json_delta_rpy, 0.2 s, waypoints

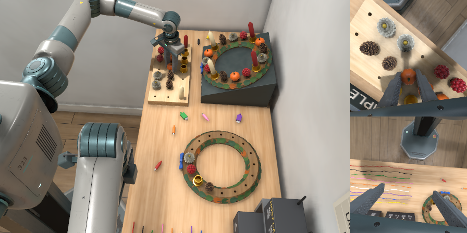R 412 -101 378, 0 0 -100, 0 100 0, 128. L 409 663 47, 0 0 -100, -77 63 0, 37. Base. Camera 578 -341 1091, -9 57 -82, 99 14 -1

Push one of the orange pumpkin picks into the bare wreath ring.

{"right": {"position": {"x": -0.1, "y": 0.1, "z": 0.1}, "rotation": {"roll": 0.1, "pitch": 0.0, "yaw": 0.0}}, "left": {"position": {"x": 2.0, "y": -4.9, "z": 43.0}, "rotation": {"roll": 0.0, "pitch": -0.4, "yaw": 0.0}, "grip": 0.25}, "base": {"forward": -0.2, "left": 0.2, "turn_left": 0.0}}
